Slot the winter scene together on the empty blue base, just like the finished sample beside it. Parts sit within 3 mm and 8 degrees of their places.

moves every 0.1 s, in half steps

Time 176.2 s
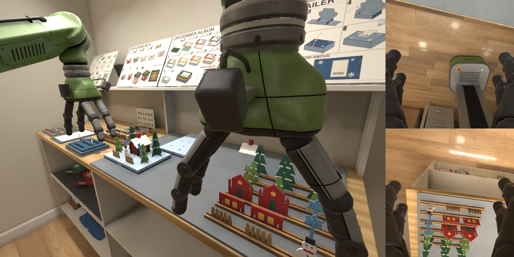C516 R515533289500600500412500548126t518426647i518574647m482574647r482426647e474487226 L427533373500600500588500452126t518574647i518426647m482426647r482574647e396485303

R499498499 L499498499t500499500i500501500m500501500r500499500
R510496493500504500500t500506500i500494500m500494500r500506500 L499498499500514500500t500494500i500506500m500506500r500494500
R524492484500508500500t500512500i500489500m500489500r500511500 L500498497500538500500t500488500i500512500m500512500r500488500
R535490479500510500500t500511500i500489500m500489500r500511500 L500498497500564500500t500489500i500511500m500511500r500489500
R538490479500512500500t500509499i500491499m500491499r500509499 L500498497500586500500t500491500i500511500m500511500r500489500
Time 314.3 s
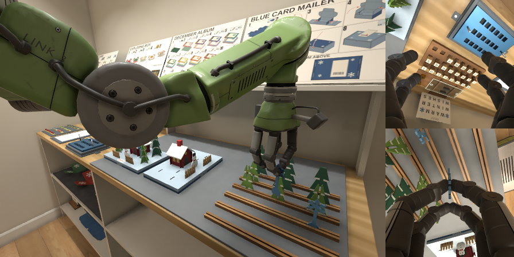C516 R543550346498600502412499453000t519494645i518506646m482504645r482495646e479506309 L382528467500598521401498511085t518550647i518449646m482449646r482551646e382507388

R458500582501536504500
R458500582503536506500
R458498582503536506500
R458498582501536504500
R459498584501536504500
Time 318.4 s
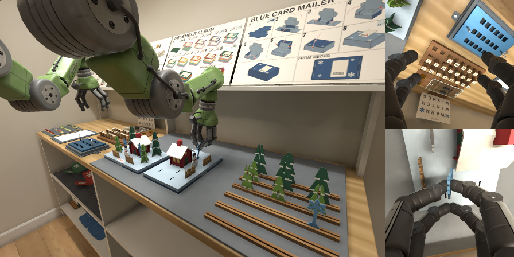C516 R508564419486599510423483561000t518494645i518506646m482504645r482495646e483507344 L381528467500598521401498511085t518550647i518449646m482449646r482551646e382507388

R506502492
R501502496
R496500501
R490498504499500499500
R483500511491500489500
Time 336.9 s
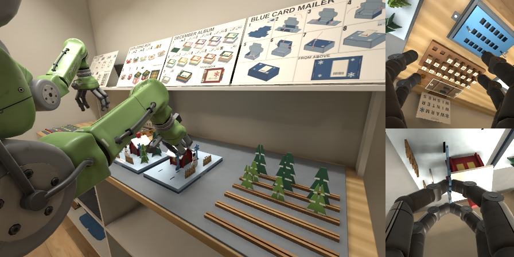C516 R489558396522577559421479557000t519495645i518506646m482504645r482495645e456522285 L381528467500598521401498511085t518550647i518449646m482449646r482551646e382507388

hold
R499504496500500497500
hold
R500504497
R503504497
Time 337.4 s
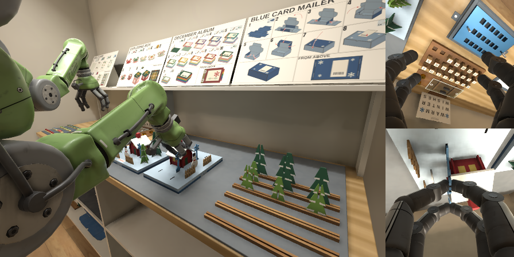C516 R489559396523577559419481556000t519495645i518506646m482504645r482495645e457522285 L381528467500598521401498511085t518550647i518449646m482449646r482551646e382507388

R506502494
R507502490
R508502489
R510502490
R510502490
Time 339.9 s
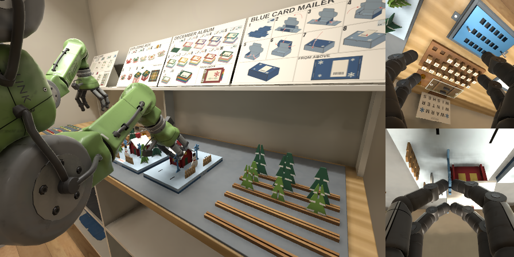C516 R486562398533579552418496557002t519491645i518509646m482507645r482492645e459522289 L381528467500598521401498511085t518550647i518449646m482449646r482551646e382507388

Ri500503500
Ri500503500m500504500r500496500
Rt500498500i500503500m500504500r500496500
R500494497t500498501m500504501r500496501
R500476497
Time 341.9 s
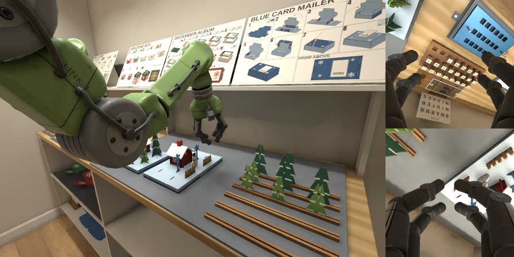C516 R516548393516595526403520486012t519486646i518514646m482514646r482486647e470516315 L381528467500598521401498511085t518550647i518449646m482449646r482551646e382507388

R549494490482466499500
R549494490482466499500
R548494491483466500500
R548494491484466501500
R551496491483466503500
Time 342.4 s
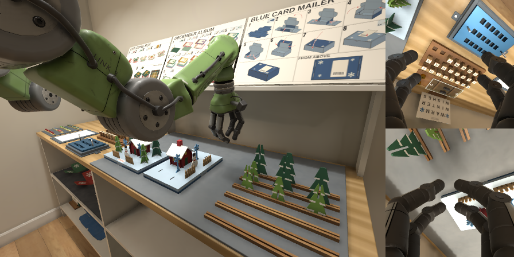C516 R529547391509599515413515454012t519486646i518514646m482514646r482486647e479510324 L381528467500598521401498511085t518550647i518449646m482449646r482551646e382507388

R549496493484464504500
R549496493486464503500
R548496491486466503500
R547496490487468504500
R541496490489470506500
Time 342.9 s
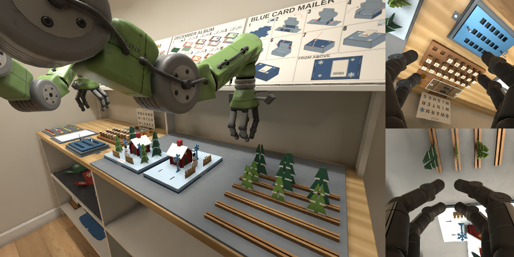C516 R543546390502600502432503427012t519486646i518514646m482514646r482486647e491501332 L382528467500598521401498511085t518550647i518449646m482449646r482551646e382507388

R523498494493482504500
R508498497
hold
R499498499501500499500
R497498497
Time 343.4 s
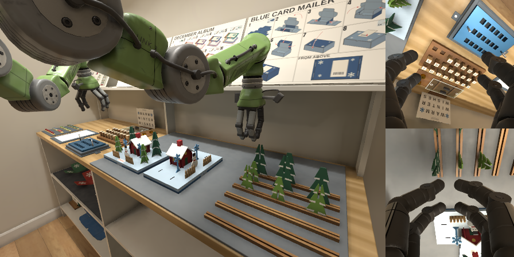C516 R546546389500600500438499422012t519486646i518514646m482514646r482486647e494498334 L381528467500598521401498511085t518550647i518449646m482449646r482551646e382507388

hold
R503500500
R518506510
R533514515
R530530515
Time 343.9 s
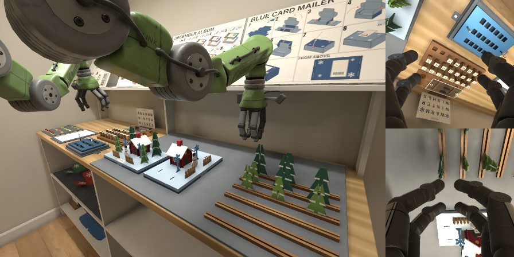C516 R549548391500600499438499422012t519486646i518514646m482514646r482486647e497497337 L381528467500598521401498511085t518550647i518449646m482449646r482551646e382507388

R520546508
R508556503
R501558499
R497558497
R497556497
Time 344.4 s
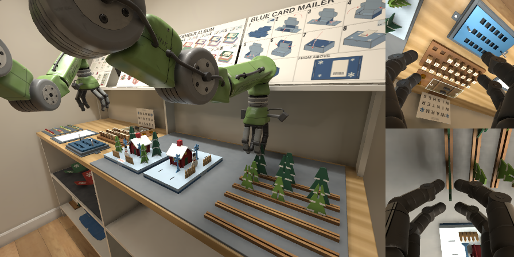C516 R552561393499600499438499422012t519486646i518514646m482514646r482486647e498500338 L382528467500598521401498511085t518550647i518449646m482449646r482551646e382507388

R499544499
R500528497
R500514497
hold
hold
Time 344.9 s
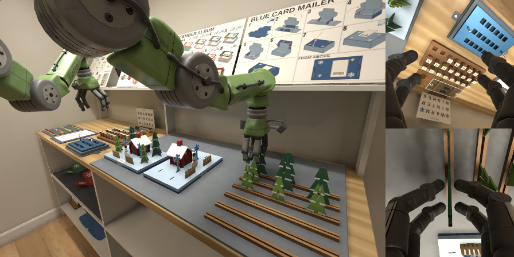C516 R552570393500600499438499422012t519486646i518514646m482514646r482486647e498501338 L382528467500598521401498511085t518550647i518449646m482449646r482551646e382507388

Rt499502500i500498500m500498500r500503500
Rt499504500i500496500m500496500r500505500
Rt500504500m500496500r500505500
Rt500504500i500496500m500495500r500505500
Rt500504500i500496500m500495500r500505500
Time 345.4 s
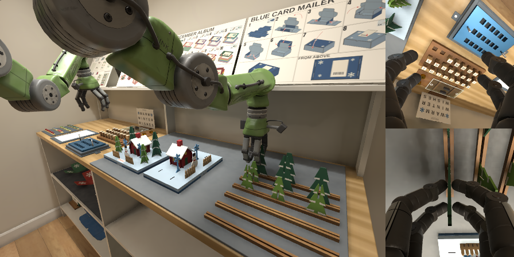C516 R552569393500600500438500422005t518490646i518511646m482511646r482491647e498501338 L382528467500598521401498511085t518550647i518449646m482449646r482551646e382507388

Rt500504500i500496500m500495500r500505500
Rt500500501i500501500m500495500
Rt500511494i500483491m500483491r500517490
Rt500523486i500467479m500468478r500533477
R500494497t500531478i500458467m500459465r500542464
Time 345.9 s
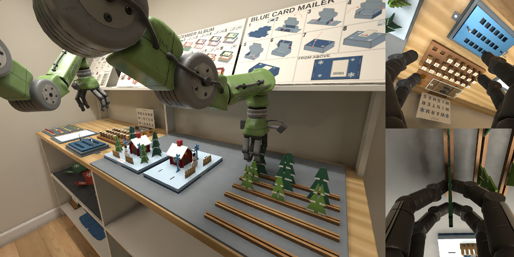C516 R552569393500600500438500422000t518494646i518507645m482505646r482496646e498501338 L382528467500598521401498511085t518550647i518449646m482449646r482551646e382507388

R499486499t500529479m500460467r500541466
R493474504t500529479m500460467r500541466
R482468513t500529480i500458468
R456474533
R431486552
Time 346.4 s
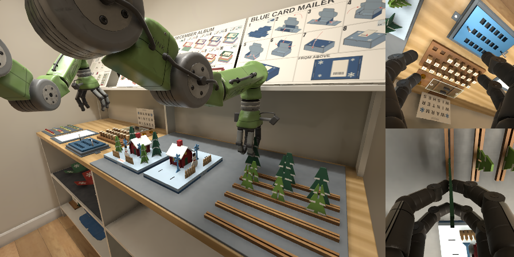C516 R546564398500600500438500422000t518495645i518507645m482505645r482496645e496501339 L382528467500598521401498511085t518550647i518449646m482449646r482551646e382507388

R418492565
R412494571
R412494571
R411494569
R412492568
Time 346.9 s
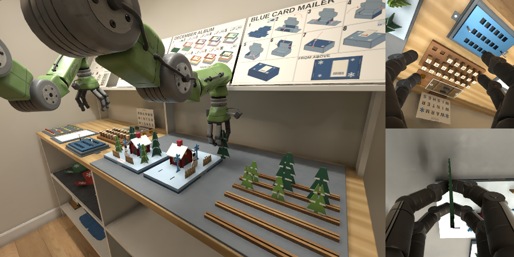C516 R522562417500600499438499422000t518495645i518507645m482505645r482496645e487499348 L381528467500598521401498511085t518550647i518449646m482449646r482551646e382507388

R414494567
R420494564
R431494555
R456494535501510501500
R479496516503520503500
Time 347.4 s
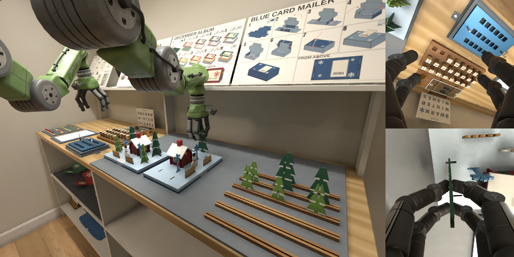C516 R505561431500600499434499425000t518495645i518507645m482505645r482496645e480494358 L381528467500598521401498511085t518550647i518449646m482449646r482551646e382507388

R492496503503530503500
R496498499504536504500
R497498500504538504500
R497498500503540503500
R496496501500540503500
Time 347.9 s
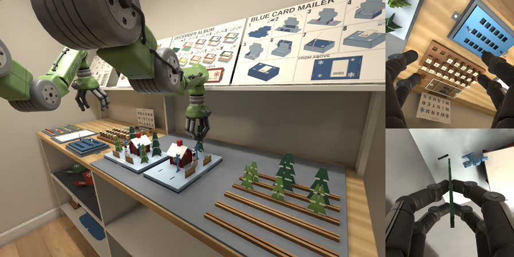C516 R504561432497600502413499451000t518495645i518507645m482505645r482496645e480495357 L381528467500598521401498511085t518550647i518449646m482449646r482551646e382507388

R494498500501538504500
R496498501501538504500
R497500500501538504500
R497496500501538504500
R496498499499538504500
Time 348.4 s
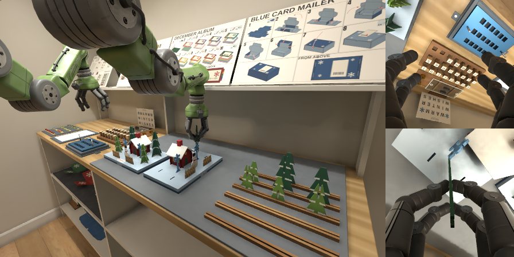C516 R503561433495600504402496482000t518495645i518507645m482505645r482496645e480496357 L381528467500598521401498511085t518550647i518449646m482449646r482551646e382507388

R496498499499538504500
R497498500501538504500
R497498500500538506500
R497498500500538506500
R497496500500538506500
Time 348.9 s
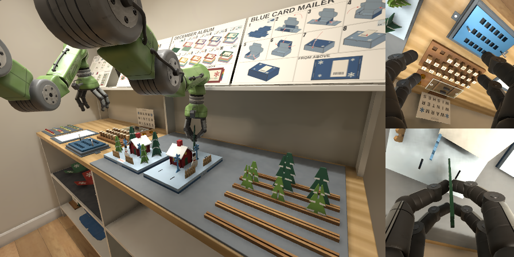C516 R502561434492600506403491521000t518495645i518507645m482505645r482496645e481496357 L381528467500598521401498511085t518550647i518449646m482449646r482551646e382507388

R497498500500538506500
R496498501499538504500
R496498501499538504500
R496498501500538506500
R497500500500536506500
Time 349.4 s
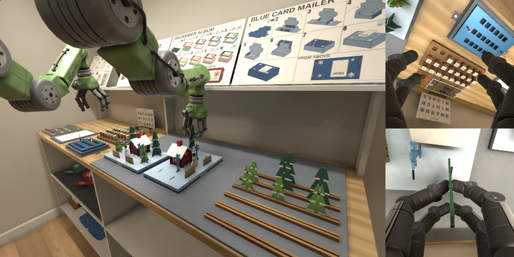C516 R500561435490599508417487553000t518495645i518507645m482505645r482496645e481496357 L381528467500598521401498511085t518550647i518449646m482449646r482551646e382507388

R497508500499526504500
R497514500500514503500
R497512497501506501500
R499504496500502500500
hold
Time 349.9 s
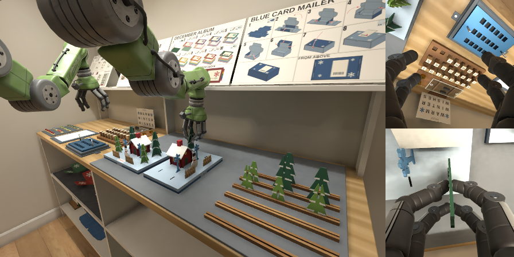C516 R500563436489599509423486562000t518495645i518507645m482505645r482496645e481497357 L381528467500598521401498511085t518550647i518449646m482449646r482551646e382507388

hold
R501506496501500501500
R501510496504502501500
R501510496504502501500
R500506497
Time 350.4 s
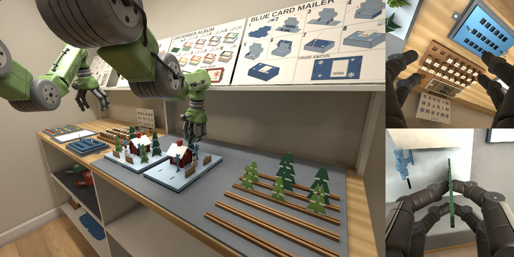C516 R500565435488599510423484562000t518495645i518507645m482505645r482496645e481498356 L381528467500598521401498511085t518550647i518449646m482449646r482551646e382507388

R503500497
R504500493
R506500492
R506500492
R508500491
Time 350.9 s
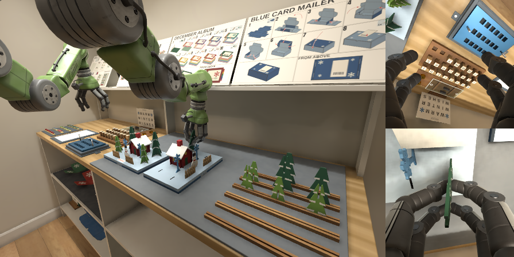C516 R501566435488599511423484562000t518495645i518507645m482505645r482496645e481498355 L381528467500598521401498511085t518550647i518449646m482449646r482551646e382507388

R508502491
hold
R499502496
R496500499
R492500503499500499500
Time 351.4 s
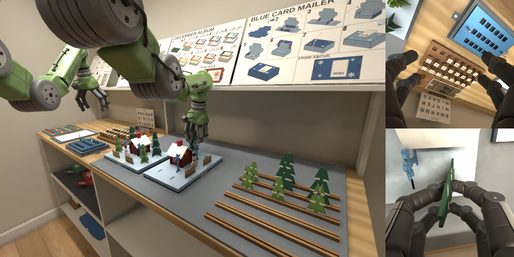C516 R501566434488599511423484562000t518495645i518507645m482505645r482496645e482498355 L381528467500598521401498511085t518550647i518449646m482449646r482551646e382507388

R486498509491500489500
R482498513484500482500
R486498509489500486500e486482531
hold
hold
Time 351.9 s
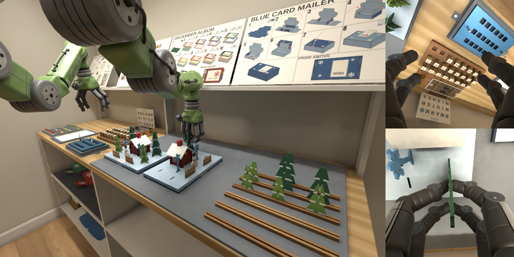C516 R499567437498600503422496563000t518495645i518507645m482505645r482496645e478495361 L381528467500598521401498511085t518550647i518449646m482449646r482551646e382507388

hold
hold
hold
R497500497500500497500
R497502497t500528481i500458467
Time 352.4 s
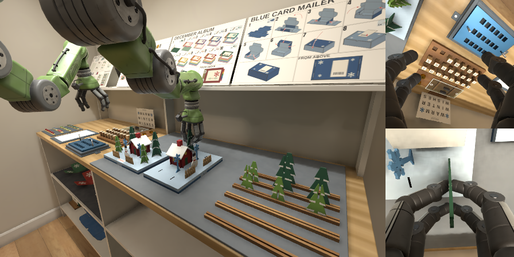C516 R499567437499600503422497563000t518495645i518507645m482505645r482496645e478495361 L381528467500598521401498511085t518550647i518449646m482449646r482551646e382507388

R497504497500500497500
R500506497t500522486i500466477m500468477r500533476
Rt500508496i500487494m500488494r500513494
Rt500499500i500500501m500500501r500500501
Rt500499500i500501500m500501500r500499500
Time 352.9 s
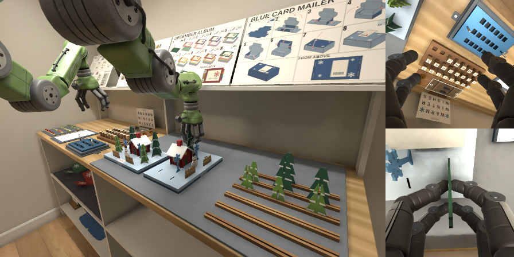C516 R498568437499600503422498563000t518493646i518508646m482507647r482494647e478495361 L381528467500598521401498511085t518550647i518449646m482449646r482551646e382507388

Rt500499499i500502499m500501499r500499499
Rt500499499i500502499m500501499r500499499
Rt500496500i500505500m500504500r500494500
Rt500494501i500505501m500505500r500493500
hold
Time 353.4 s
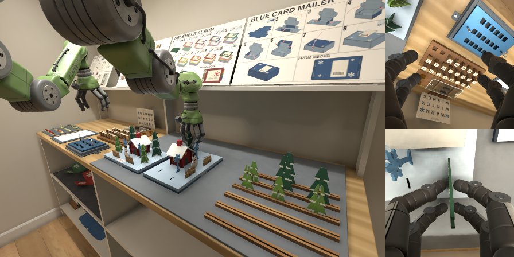C516 R499568437499600503422498563010t518487646i518514646m482511646r482488646e478495361 L381528467500598521401498511085t518550647i518449646m482449646r482551646e382507388

Ri500501501m500503501
R499496496t500499501m500502501r500498501
R497478492
R493458487m500501500
R490446484
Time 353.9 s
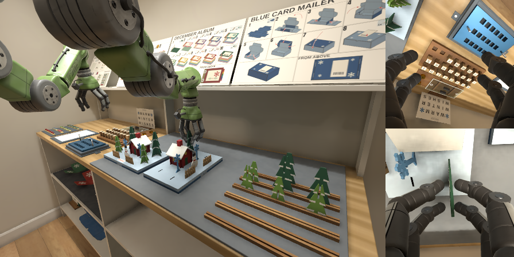C516 R498562435499600503422497563012t518486647i518514647m482514647r482485647e477497359 L381528467500598521401498511085t518550647i518449646m482449646r482551646e382507388

R490444484
R491446486
R491446486499498501500
R497448483499492501500
R508452480499484501500
